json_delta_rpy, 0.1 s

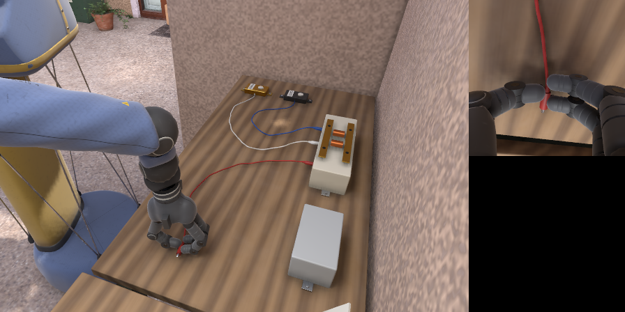R 613 -549 17, 10 -5 -99, 99 -9 10, 1, tips 0 -14 156, 15 9 158, -15 11 158. Camera 748 -1027 707, -1 77 -63, 100 2 1

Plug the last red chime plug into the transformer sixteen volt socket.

{"arm": {"position": {"x": 5.0, "y": 0.2, "z": 5.3}, "rotation": {"roll": -1.9, "pitch": -2.1, "yaw": 2.8}, "grip": 0.00, "thumb": {"thumb_x": 0.0, "thumb_y": 1.0, "thumb_z": -0.4}}}
